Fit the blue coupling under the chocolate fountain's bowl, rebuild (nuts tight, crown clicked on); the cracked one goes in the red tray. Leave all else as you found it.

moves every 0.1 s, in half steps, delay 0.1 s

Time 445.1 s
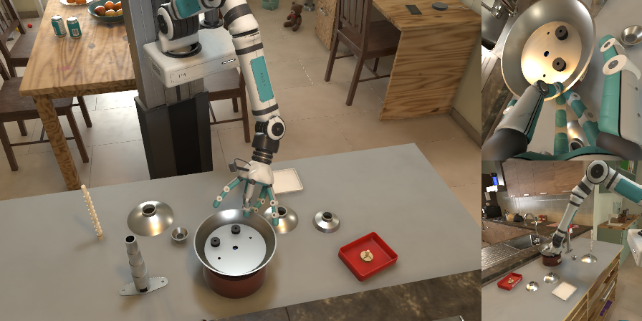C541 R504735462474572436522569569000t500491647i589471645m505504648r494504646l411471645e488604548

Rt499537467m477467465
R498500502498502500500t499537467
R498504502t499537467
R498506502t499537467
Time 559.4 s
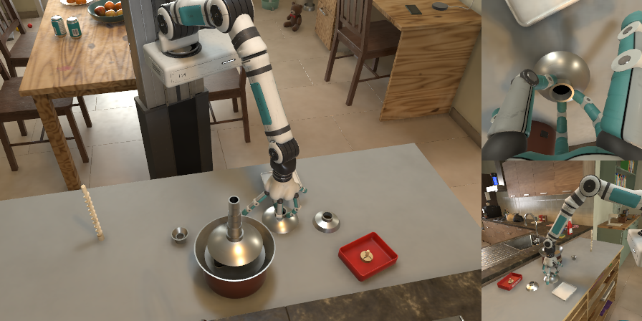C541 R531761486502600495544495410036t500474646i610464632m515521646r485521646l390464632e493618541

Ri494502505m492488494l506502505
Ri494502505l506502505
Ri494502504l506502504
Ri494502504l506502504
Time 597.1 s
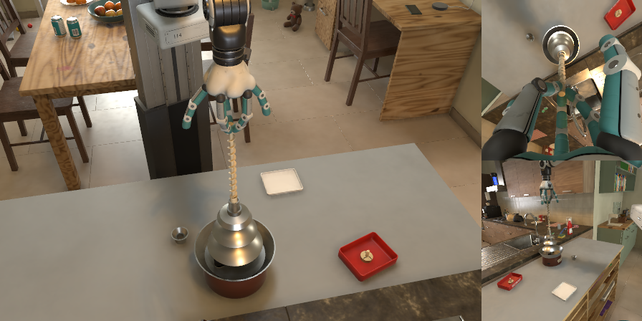C541 R494637438501600494528494404006t500489646i589471645m507509646r494509646l411471645e465564539

R500498504
R500500504
R498516504498500500500
R498532502496500500500
R500542498498500500500
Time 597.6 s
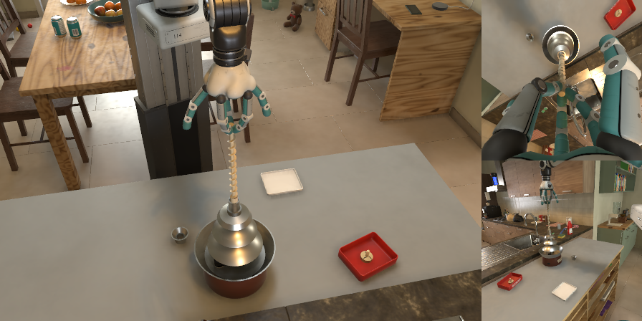C541 R495638438501600494528494404006t500489646i589471645m507509646r494509646l411471645e465563540

R500546496502500500500
R500558494
R500568494502500500500
R500572498m490487490r509485489
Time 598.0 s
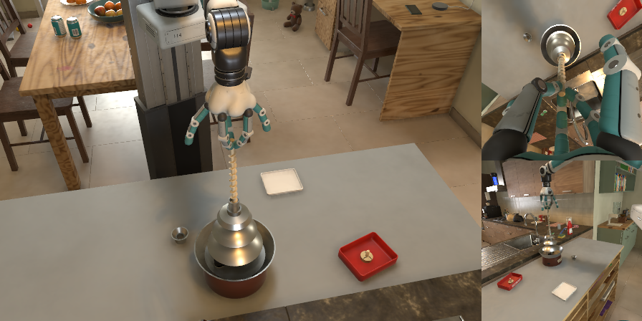C541 R495649437501600494528494404006t500489646i589471645m507509646r494509646l411471645e466567537

R498572500502500500500
R498570502
R498570500502500500500
R500568502
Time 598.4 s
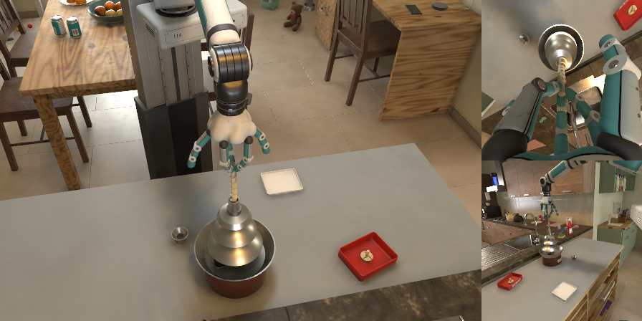C541 R495666436500600496528496404006t500489646i589471645m507509646r493509646l411471645e467574533

R500564500504500500500
R500558500
R498550500502500502500
R498534502
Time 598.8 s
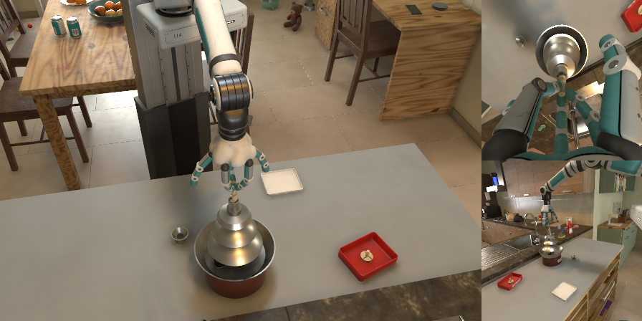C541 R495680436500600499528499404006t500489646i589471645m507509646r493509646l411471645e468582529

R498520504
R498512504
R498512504
hold
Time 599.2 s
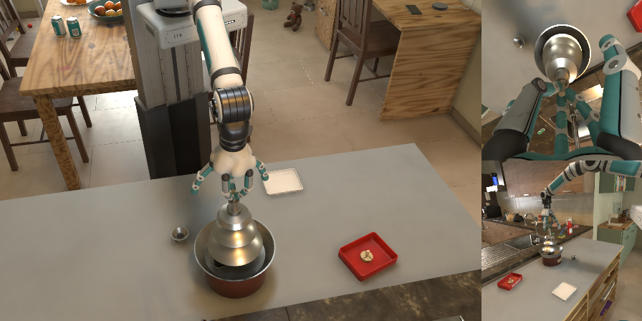C541 R495687436499600499528499404006t500489646i589471645m507509646r493509646l411471645e469585528

hold
hold
hold
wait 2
R498506502
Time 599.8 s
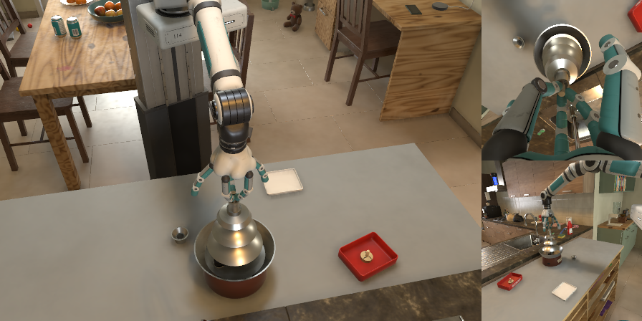C541 R495688436499600499528499404006t500489646i589471645m507509646r493509646l411471645e469586528

R498514502
R500510502
R500502502
hold
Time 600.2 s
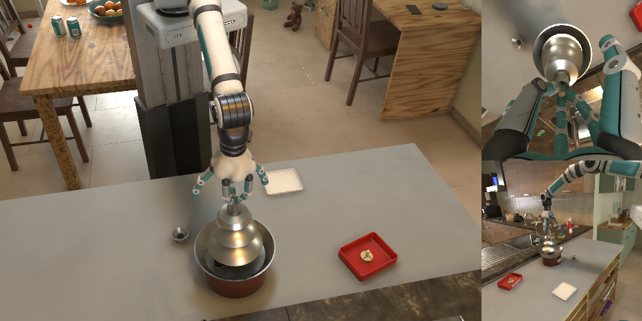C541 R495690436499600499528499404006t500489646i589471645m507509646r493509646l411471645e469587527

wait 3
R498498502t500509495m495493495r505492495
Rt500499500m500499500r500499500
Rm500501500r500501500
Rm500501500r500501500
Rt500500499m500501499r500501499
Rt500499499i502499499m501501499r499501499l498500499
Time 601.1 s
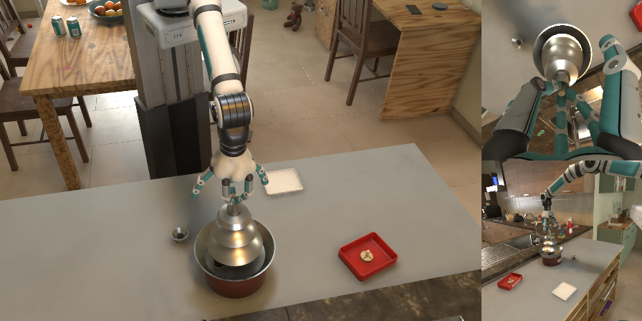C541 R495690436499600499528499404010t500487646i589471645m508510647r492510647l411471645e469587527

Rt500495499i503499499m503505499r497505499l497499499
Rt500493500i513496493m505506500r495507500l487496493
Ri516495490m503505501r496505501l484495490
Rt500498501i515495490l485495490
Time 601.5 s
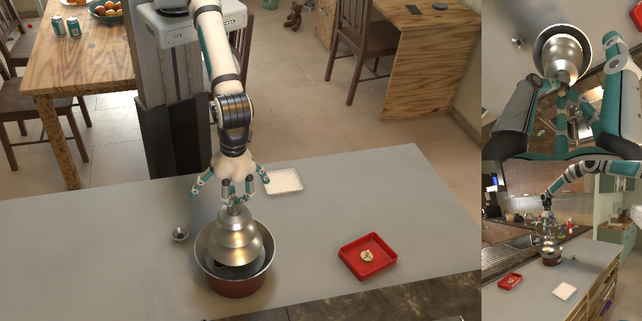C541 R495690436499600499528499404021t500481646i596469641m511515646r489515646l403469641e469587527

Ri511496491l489496491
Ri508497494l492497494
hold
Ri503499497l497499497
